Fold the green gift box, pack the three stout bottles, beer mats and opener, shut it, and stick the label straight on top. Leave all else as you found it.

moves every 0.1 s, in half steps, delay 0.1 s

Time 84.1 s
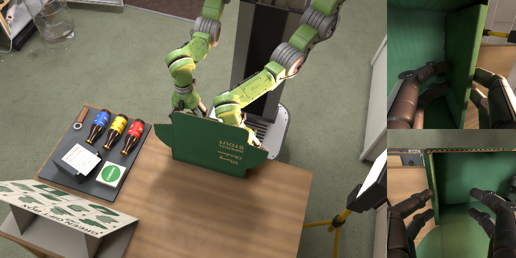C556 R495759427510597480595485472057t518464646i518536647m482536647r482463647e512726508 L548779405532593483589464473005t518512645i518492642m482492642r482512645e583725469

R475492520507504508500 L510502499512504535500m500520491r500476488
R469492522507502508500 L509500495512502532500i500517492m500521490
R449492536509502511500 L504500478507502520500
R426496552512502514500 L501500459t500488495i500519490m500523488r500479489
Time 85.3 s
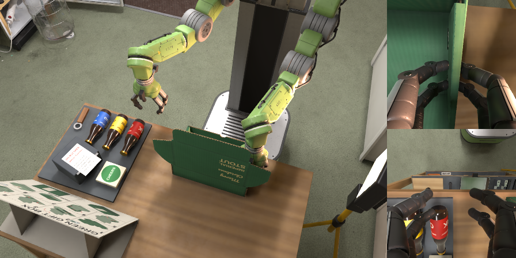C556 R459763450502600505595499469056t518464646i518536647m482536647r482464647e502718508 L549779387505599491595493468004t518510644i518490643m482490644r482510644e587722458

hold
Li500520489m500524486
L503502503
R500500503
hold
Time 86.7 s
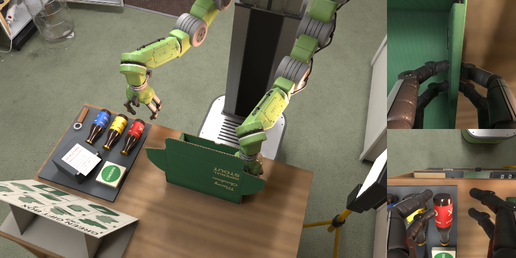C556 R452763441502600505595500469056t518464646i518536647m482536647r482464647e496718500 L542779378504599491595493468004t519510644i518490643m482491643r482510644e581722450

L500500503501500502500 B532490500
R507494508498500501500 B520494500
L509500511
hold
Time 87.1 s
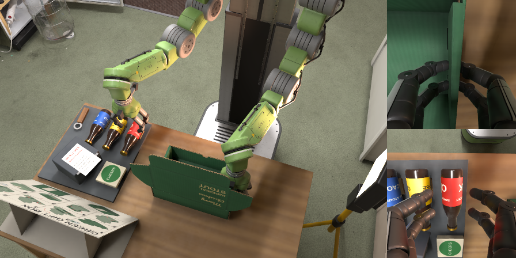C556 R443764430502600506595500469056t518464646i518536647m482536647r482464647e487718489 L533779367505600491595493468004t519510644i518490643m482491643r482510644e572722439

hold
Lt500490496i500521488m500525485r500481492
hold
hold
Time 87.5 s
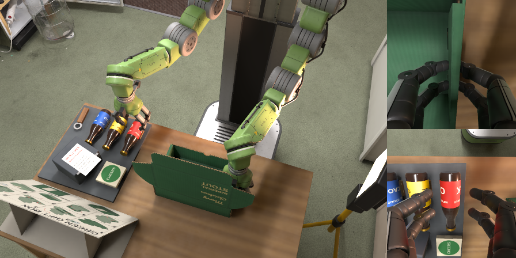C556 R444763431502600505595500469056t518464646i518536647m482536647r482464647e487718489 L534779368504600491595493468004t519510644i518490643m482491643r482510645e573722439

hold
hold
R503524503498502501500 L503498503
R501550502498504501500
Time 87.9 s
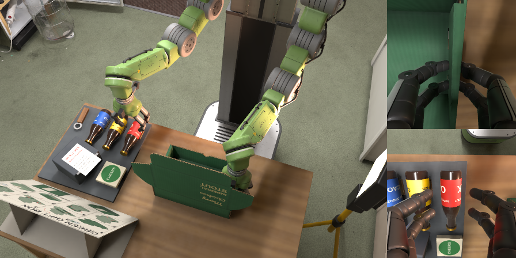C556 R444766431502600505595500468056t518464646i518536647m482536647r482464647e487719489 L534779368504600491595493468004t519511645i518491643m482491643r482511645e572722439

R499558498
R498552494 Lm500525484
R499540496
R501526502
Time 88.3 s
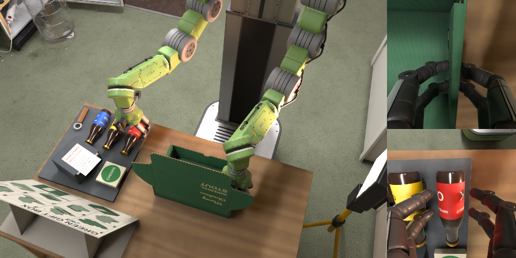C556 R443777430502600505594500467056t518464646i518536647m482536647r482464647e487725489 L534779368504600491595493468004t519511645i518491643m482491643r482511645e572722439

R503512503
hold
hold
Rt500503500i500497500m500497500r500503500
Rt500505500i500495500m500495500r500505500
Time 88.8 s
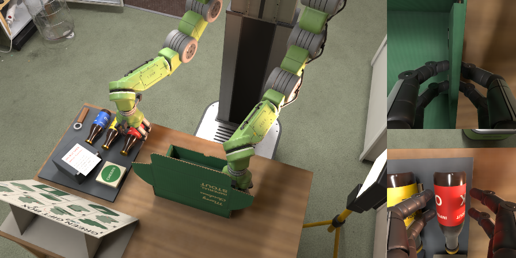C556 R444779430501600505594500467056t518464646i518536647m482536647r482465647e488726489 L534779368504600491595493468004t519511645i518491643m482491643r482511645e572722439

Ri500495500m500495500r500505500
Rt500505500i500495500m500495500r500505500
Rt500505500i500495500m500495500r500505500 Li501520487m501526483r501481492
Rt500505500i500495500m500495500r500501500
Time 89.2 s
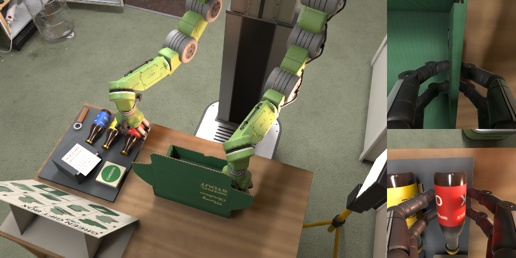C556 R443779430501600505594500467045t518469646i518531647m482530647r482470647e488726489 L534779368504600491595493468004t519511645i518491643m482491643r482511645e572722439

Rt500499500i500495500m500494500
Rt500504499i500494498m500493498r500507498
Rt500511497i500485496m500485495r500518495
Rt500519494i500477492m500477492r500527491
Rt500519494i500476492m500476492r500527491
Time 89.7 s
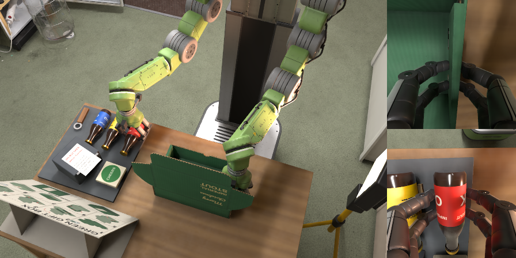C556 R443779430501600505594500467040t518471646i518528646m482527646r482471646e488726489 L534779368504600491595493468004t519511645i518491642m482491643r482511645e572722439

Rm500476492 Lt499490496i501520488m501526483r501482493
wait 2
Li501520488m501526483r501481492
hold
R501494502
hold
R504494502
hold
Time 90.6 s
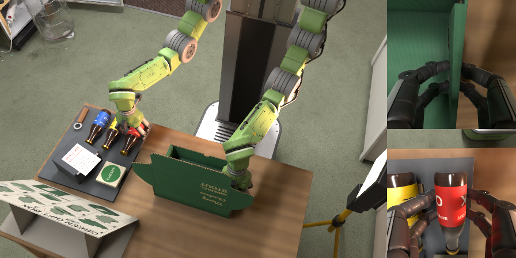C556 R443779430501600505594500467040t518472646i518528646m482527646r482472646e488726489 L534779368504600491595493468004t518511645i518491642m482492643r482511645e572722439

hold
R503468503 L503496500t500492497i501515492m501520488r501486495
R508438503499500498500 L503494500t500497499i500506497m500507496r500495498
R524414497499500496500 L501492502t500501500i500499500m500499500r500501500
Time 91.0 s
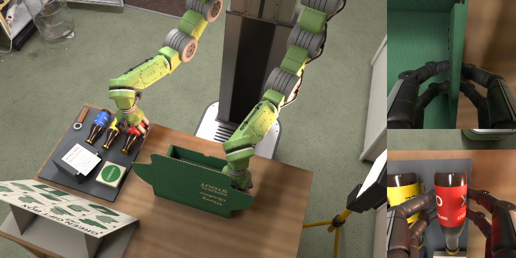C556 R444773430502600504594500467040t518472646i518528646m482527646r482472646e488724489 L534778368505600491595493468004t518511645i518491642m482491643r482511645e572722439

R543404486499500493500 L503490503t500501500i500499500m500499500r500501500
R560428453498500491500e502448472 L505482503497500505500t500502500i500498500m500499500r500502500e499500498
R567464418498500491500 L507474505494500511500t500502500i500498500m500498500r500502500
R568482401498500491500 L511460506489502520500t500506500i500493501m500494501r500507500
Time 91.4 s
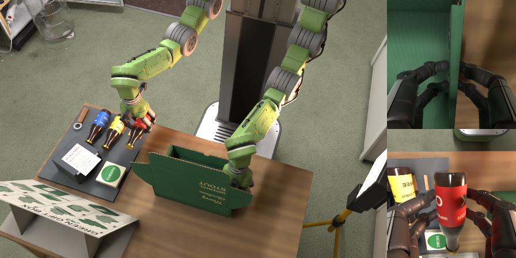C556 R456759420507600503594494467040t518472646i518528646m482527646r482472646e488715484 L534774368501599489595496468010t518514645i518488643m482489644r482514646e574723440

R569484400496500490500 L517444507484504527500t500504500i500495501r500505500
R575484406494500490500e503478436 L522430507482514531500t500504500i500495502m500494501r500505500e525512523
R581484413495500491500 L527424506484526530500t500503501i500496503m500495502r500503501e539512527
R596490430 L535418504484544524500e536502511
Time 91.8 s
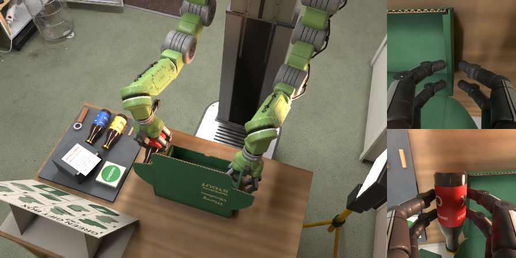C556 R469757402513599502594488467040t518472646i518528646m482527646r482472646e488712473 L537763369481596479592509461019t518519645i518483644m482483645r482519646e581726447

R607496446 L541414499484558522500t501502501i500497502m500497502e530488492
R614500454 L543408494486566520500
R615500455 L542412493486568520500i500499500
R615502455 L524430482484566522500
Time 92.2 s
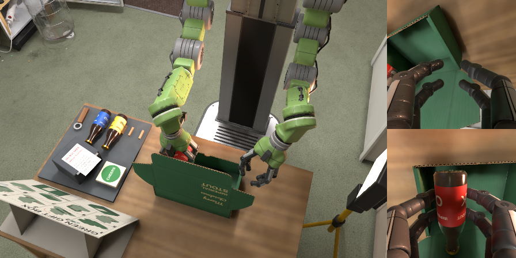C556 R495757389514599501594487467040t518472646i518528646m482527646r482472646e498712463 L545742368454587483560516421025t519521646i518480647m482480647r482521647e590723446

R614504457 L502446469484566524500
R603512460 L491456463483564526500
R589524465 L488458462481562527500
R561548476 L487458464481562527500
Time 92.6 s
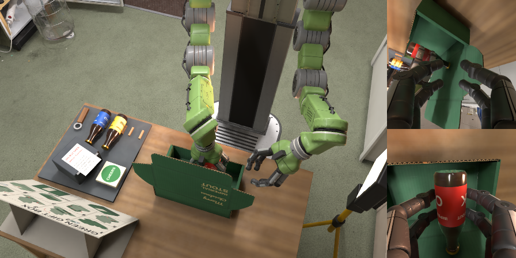C556 R517760380514599502594487467040t518472646i518528646m482527646r482472646e507712455 L544731361434575499513511401025t519521646i518479646m482479647r482521647e593715432

R535568488 L487460461483558526500
R514574498 L480476443489538518500
R501568502 L472490429494518508500
R497550503 L479498452
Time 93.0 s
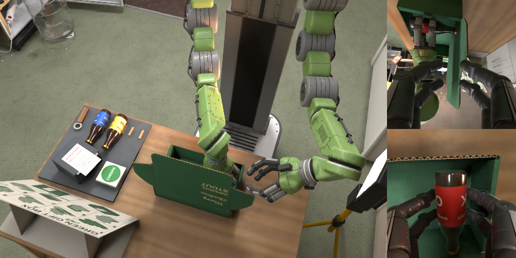C556 R522776378514599501594487467040t518472646i518528646m482527646r482472646e509716455 L540726348427566515481502402025t519521646i518479646m482479647r482521647e592703414

R498534504t500513496i500481494m500481494r500519494
R500514506t500504499i500493499m500493499r500507499
Rt500499500i500501500m500501500r500499500
Rt500499500m500501500r500499500
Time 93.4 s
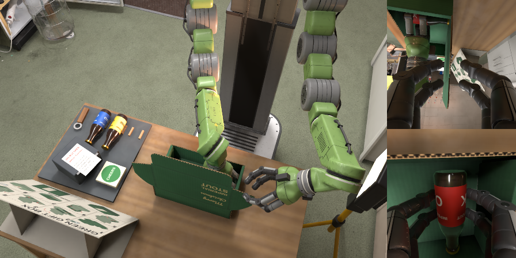C556 R522780378515599501594486467042t518470646i518528647m482528647r482471647e509718455 L539726346427567514482501402025t519521646i518479646m482479647r482521647e592702412

Rt500499500i500502500m500502500r500499500
Rt500498500i500502500m500502500r500499500
R497500503t500496500i500504500m500503500r500496500
Rm500503500
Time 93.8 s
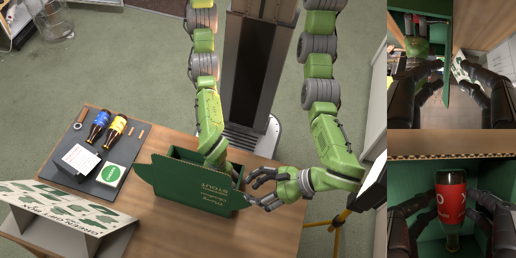C556 R522780378515599501594486467046t518469646i518530647m482530647r482469647e509718455 L539726346427567514482501402025t519521646i518479646m482479647r482521647e592703412

Rt500498500i500503500m500504500
hold
hold
Rm500501500
Ri500501500
Ri500502500
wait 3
L498496504
R497498503
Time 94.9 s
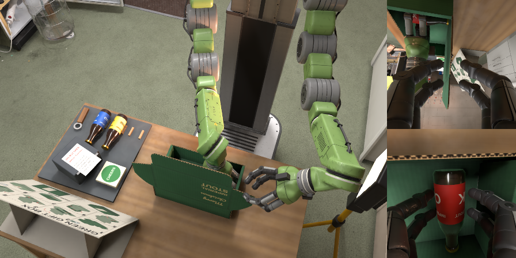C556 R522781378515599501593486467052t518466646i518534646m482534647r482466647e508718455 L539726346427567514482501402025t519521646i518479646m482479647r482521647e592703412

hold
hold
hold
R500460506i500499500
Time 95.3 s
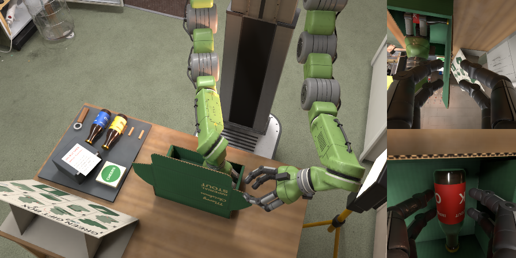C556 R522780378515599501594486467053t518466646i518535646m482534647r482466647e508718455 L539726346427567514482501402025t519521646i518479646m482479647r482521647e592703412

R498420510t500498500i500501500m500502500r500498500
R489404520
R471412533
R436440542
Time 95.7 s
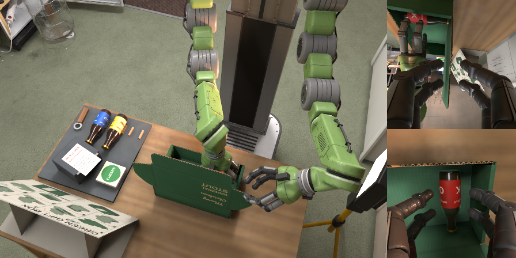C556 R520765381515599500593486467055t518465646i518535646m482536647r482465647e508716457 L539726346427567514482501402025t519521646i518479646m482479647r482521647e592703412

R404472549501500502500
R386492552503500503500
R380496551504500505500
R380496551504500505500
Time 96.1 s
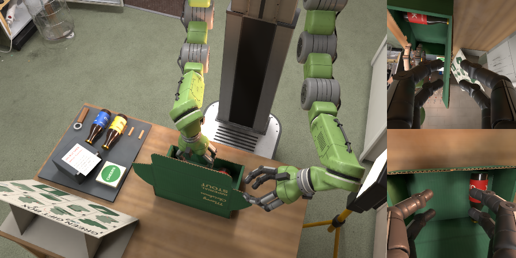C556 R496759392513599500594488467055t518464646i518536646m482536647r482464647e499716466 L539726346427567514482501402025t519521646i518479646m482479647r482521647e592703412

R382496550504498505500
R382498550504498505500
R382498553502500506500
R384500556
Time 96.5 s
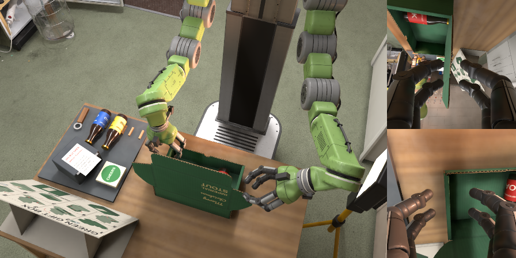C556 R471759402510599501594491467055t518464646i518536646m482536647r482464647e490715472 L539726346427567514482501402025t519521646i518479646m482479647r482521647e592703412

R389502562502500506500
R398506575504500507500
R407508589504500507500
R413510592502500506500
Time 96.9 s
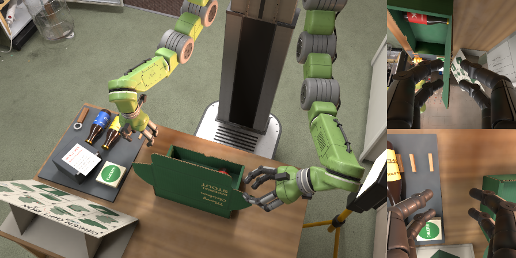C556 R448760417507600503594494467055t518464646i518536646m482536647r482464647e484715479 L539726346427567514482501402025t519521646i518479646m482479647r482521647e592703412

R414512593504500507500
R414514593504500507500
R420512585504498507500
R449506555
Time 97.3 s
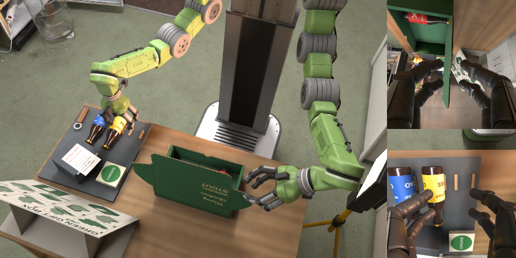C556 R430763436503600504595499467055t518464646i518536646m482536647r482464647e481717488 L539726346427567514482501402025t519521646i518479646m482479647r482521647e592703412

hold
L501498502
R503498500
hold
